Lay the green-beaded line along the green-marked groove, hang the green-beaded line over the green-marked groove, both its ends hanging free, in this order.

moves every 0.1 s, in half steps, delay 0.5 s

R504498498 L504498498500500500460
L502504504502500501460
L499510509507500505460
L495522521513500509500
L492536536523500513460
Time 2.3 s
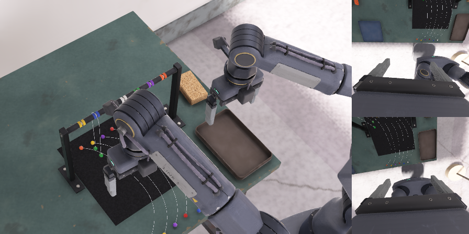C556 R553784446500600500584500555110e627749436 L500770393500600500584500555110e555744348

L489548548527498517460
L488552552531498519460
L487554554534500518472
L487552554534500518500e541504494
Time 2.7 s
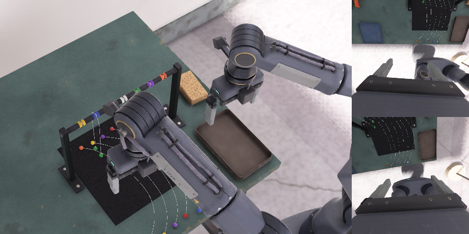C556 R553784446500600500584500555110e627749436 L499773395497600505584500555081e558744348

R501500498 L487552554532500520500
L487552554532500520500
L487552554532500520500
L485550553532500520500
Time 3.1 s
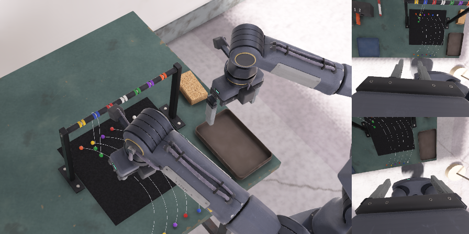C556 R553784446500600500584500555110e627749436 L496784406485595526584498555024e567745346

L487550554534500521500
L487550554533500523500
L486550551531500522500
L486552551531500522500
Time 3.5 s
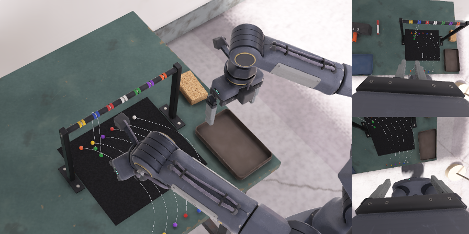C556 R553784446500600500584500555110e627749436 L493796418473584547584497554024e572746344

L486550551533498523500
L487548550530496523500
L487550550528496522500
L488552552530496523500
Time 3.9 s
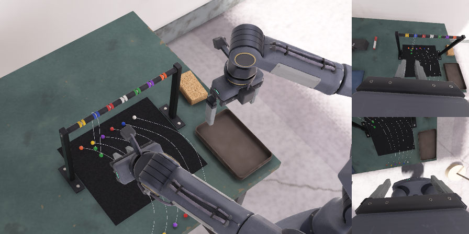C556 R553784446500600500584500555110e627749436 L490806430461566564584497554024e566746340

L490546554530496523500
L487544550530496523500
L486544549530496523500
L483540546528494522500
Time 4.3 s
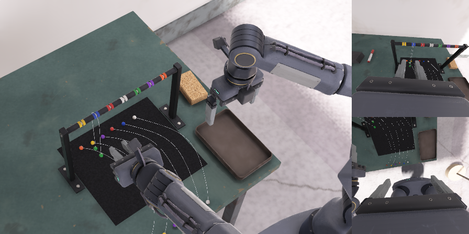C556 R553784446500600500584500555110e627749436 L486818440451543575583499555024e542748338

L480532542527492521500
L479522534523494516500
L484512523516496511500
L488506514512498508500
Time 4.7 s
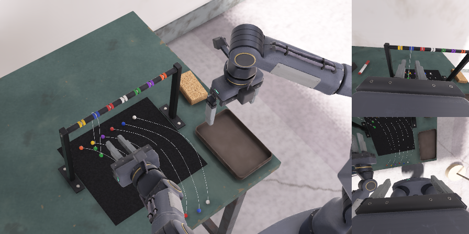C556 R553784446500600500584500555110e627749436 L483828452444518581582500557024e510759352

L495502507
hold
hold
L503498499
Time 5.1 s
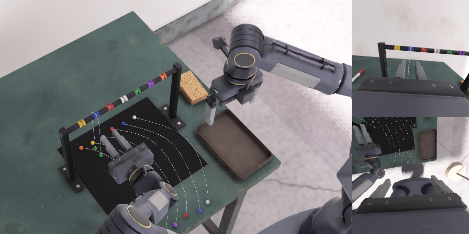C556 R553784446500600500584500555110e627749436 L478834459439498579579500561024e493776365

hold
hold
L504496501
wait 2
L502498501
L493496510
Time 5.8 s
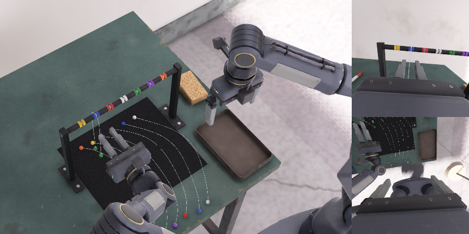C556 R553784446500600500584500555110e627749436 L477834460439495579579500561024e492778367

L484496523
L474498538499498502500
L465498547
L465498547
L470498540
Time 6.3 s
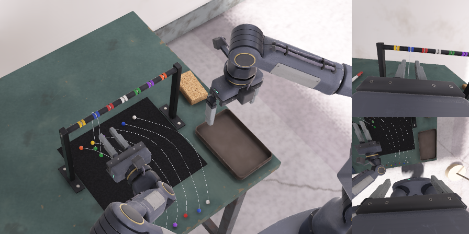C556 R553784446500600500584500555110e627749436 L477834461439495579579500561024e492778367

L481498528
L489498516
L497498508
L501496503502500501500
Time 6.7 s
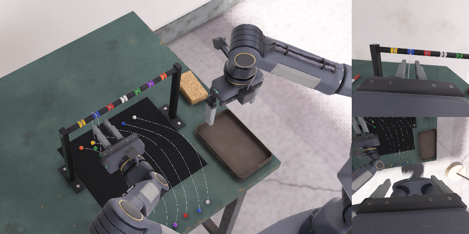C556 R553784446500600500584500555110e627749436 L470834470438495579579501562024e491781372

hold
hold
L502498497500500500476
hold
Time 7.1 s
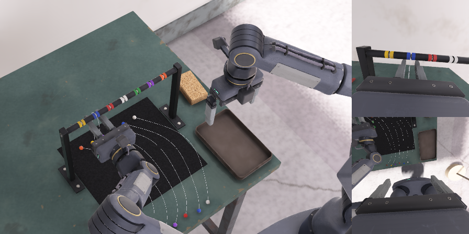C556 R553784446500600500584500555110e627749436 L466834475438495579579501562024e490782374

L503498499
hold
hold
hold
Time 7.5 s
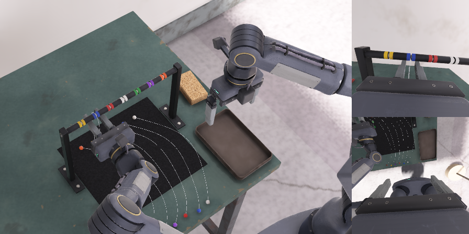C556 R553784446500600500584500555110e627749436 L466834475438494579579500562024e490783374

hold
L503494499
L503492499
L503490499
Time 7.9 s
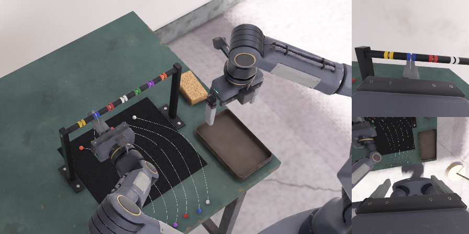C556 R553784446500600500584500555110e627749436 L466834475438494579579500562000e490783374

L504490498
L506490502
L513494506
L521496515
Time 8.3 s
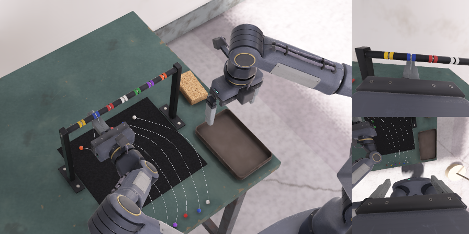C556 R553784446500600500584500555110e627749436 L466833475438494579579500562000e490782374

L530498521
L540498530
L550498537
L560498544
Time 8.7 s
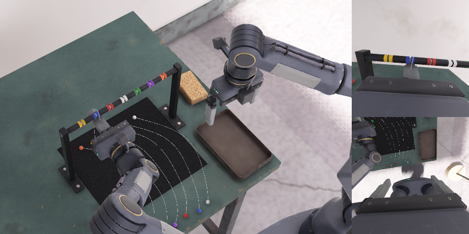C556 R553784446500600500584500555110e627749436 L467831476439494579579500562000e491781374

L565498547e511518554
L563498546e512520552
L551498538e514516546
L544498531e513512538
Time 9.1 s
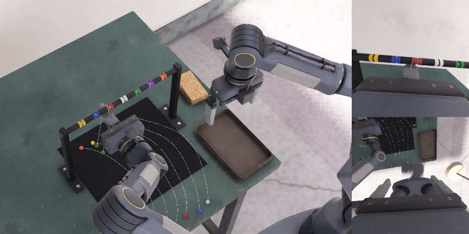C556 R553784446500600500584500555110e627749436 L475832482439494579579500562000e492783381

L535498524
L526500515
L516498509
L508498503
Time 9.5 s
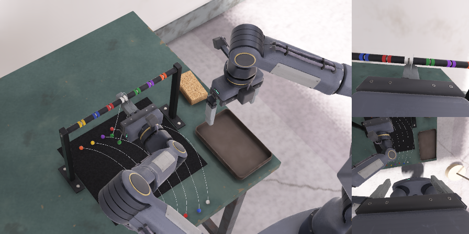C556 R553784446500600500584500555110e627750436 L487832492438494579579500562000e495786391

hold
hold
hold
hold
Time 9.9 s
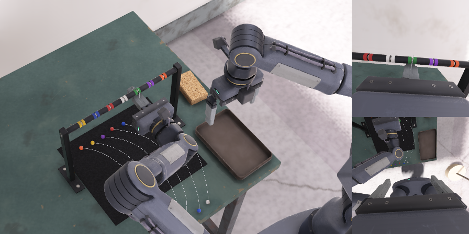C556 R553784446500600500584500555110e627749436 L493832496438494579579500562000e497787396

hold
hold
hold
hold
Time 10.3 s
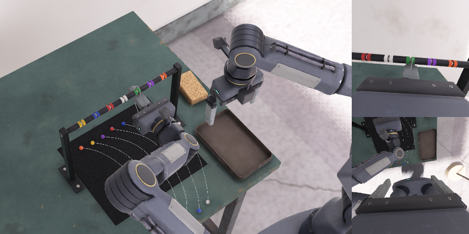C556 R553784446500600500584500555110e627749436 L493832496438494579579500562000e497787396

hold
hold
hold
hold
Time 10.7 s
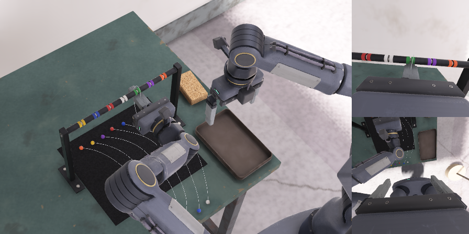C556 R553784446500600500584500555110e627749436 L493832496439494579579500562000e497787396

hold
hold
hold
hold
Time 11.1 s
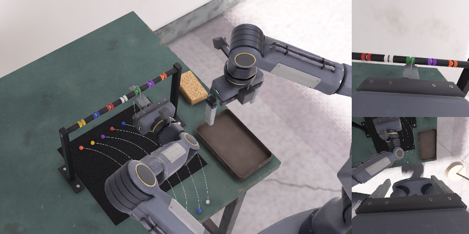C556 R553784446500600500584500555110e627749436 L493832496439494579579500562000e497787396

hold
hold
hold
hold
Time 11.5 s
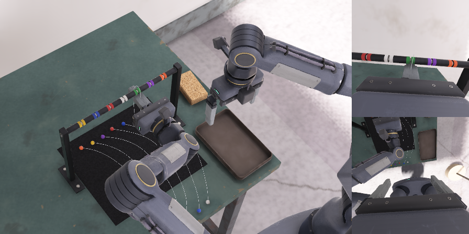C556 R553784446500600500584500555110e627749436 L493832496439494579579500562000e497787396

hold
L496500495
L493500493
L495502494
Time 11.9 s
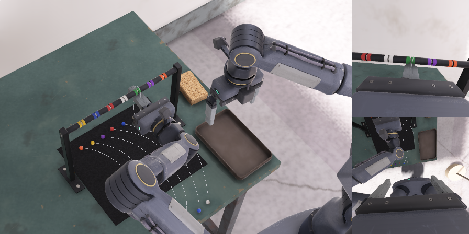C556 R553784446500600500584500555110e627749436 L493832496439494579579500562000e497787396

L499504497
L501506498
L501506498
hold
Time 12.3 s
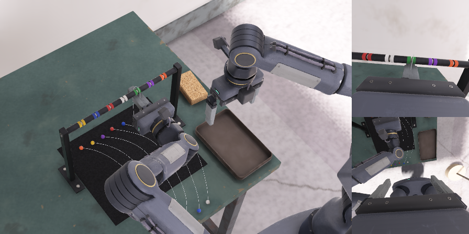C556 R553784446500600500584500555110e627749436 L492832495439494579579500562000e497787396

hold
hold
hold
hold
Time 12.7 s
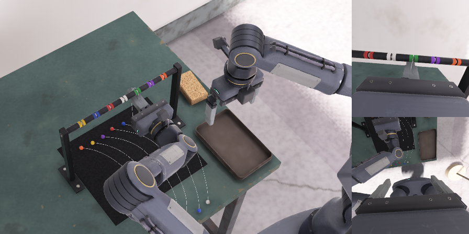C556 R553784446500600500584500555110e627749436 L492833495439494579579500562000e497788396

hold
L503498499500500500540
hold
hold
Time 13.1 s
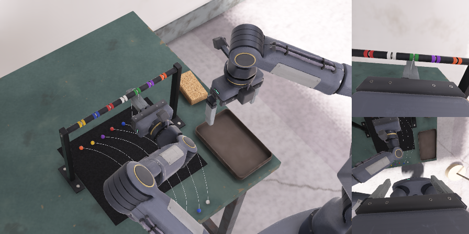C556 R553784446500600500584500555110e627749436 L492834495438494579579500562000e497788396

hold
hold
hold
hold
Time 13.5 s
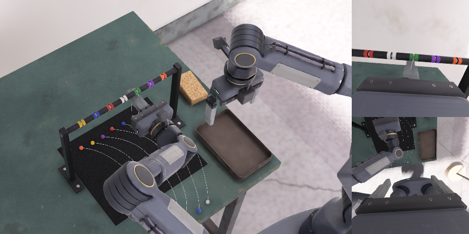C556 R553784446500600500584500555110e627749436 L492834495438494579579500562005e497788396

L506498492
L513498485
L523498470
L535498456
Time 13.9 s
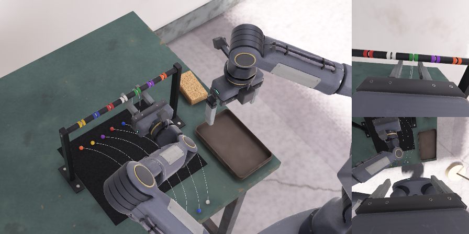C556 R553784446500600500584500555110e627749436 L492834495438494579579500562040e497788396

L548498441e501490491
L555498431e503490492
L556498429e505490496
L553496434e507490500
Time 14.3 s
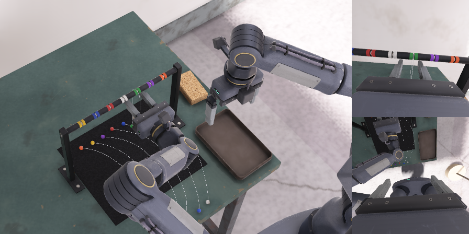C556 R553784446500600500584500555110e627749436 L494834492439495579579500562040e497787395

L540498450e505496503
L528500466e503502507
L517498483
hold
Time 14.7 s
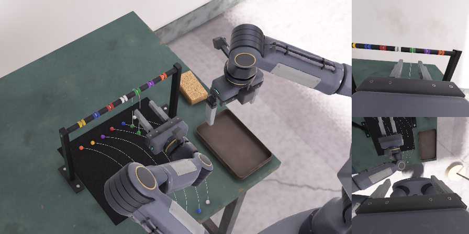C556 R553784446500600500584500555110e627749436 L505834478439495579579500561040e498784393

hold
hold
hold
hold
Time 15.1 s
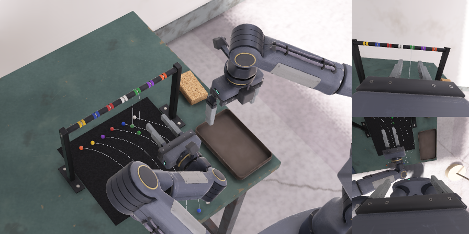C556 R553784446500600500584500555110e627749436 L511834470439495579579500562040e498784394

hold
hold
hold
hold
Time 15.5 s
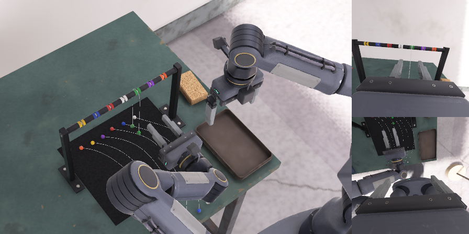C556 R553784446500600500584500555110e627749436 L511833471438494579579500562040e498783394

hold
hold
hold
hold
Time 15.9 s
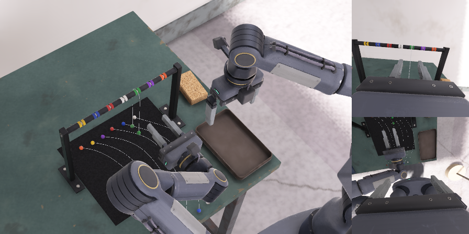C556 R553784446500600500584500555110e627749436 L511833471438494579579500562040e498784394

done
